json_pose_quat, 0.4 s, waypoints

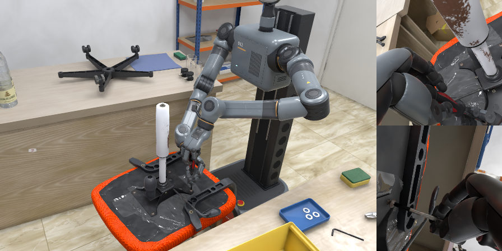R 565 219 697, 68 52 -51, -61 79 0, 0, tips 17 43 123, 24 53 125, 6 48 125, -13 47 120. L 571 227 828, -7 -6 -100, -95 -31 9, 19, tips 20 -31 122, 25 -64 123, 6 -69 124, -13 -40 63. Camera 1092 1025 1584, -45 -71 -54, -86 52 3
{"right": {"position": [0.565, 0.219, 0.697], "rotation": [0.469, -0.278, 0.823, 0.160], "gripper": 0.000, "thumb": [0.017, 0.043, 0.123], "index": [0.024, 0.053, 0.125], "middle": [0.006, 0.048, 0.125], "ring": [-0.013, 0.047, 0.120]}, "left": {"position": [0.571, 0.227, 0.828], "rotation": [0.047, 0.810, -0.585, -0.011], "gripper": 0.019, "thumb": [0.020, -0.031, 0.122], "index": [0.025, -0.064, 0.123], "middle": [0.006, -0.069, 0.124], "ring": [-0.013, -0.040, 0.063]}}

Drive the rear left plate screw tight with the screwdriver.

{"right": {"position": [0.565, 0.218, 0.696], "rotation": [0.468, -0.279, 0.823, 0.160], "thumb": [0.018, 0.057, 0.118], "index": [0.023, 0.043, 0.121], "middle": [0.006, 0.042, 0.122], "ring": [-0.013, 0.046, 0.120]}, "left": {"position": [0.569, 0.230, 0.828], "rotation": [0.042, 0.541, -0.840, 0.011], "gripper": 0.004, "thumb": [0.016, -0.040, 0.120], "index": [0.025, -0.061, 0.123], "middle": [0.006, -0.061, 0.122], "ring": [-0.013, -0.040, 0.059]}}
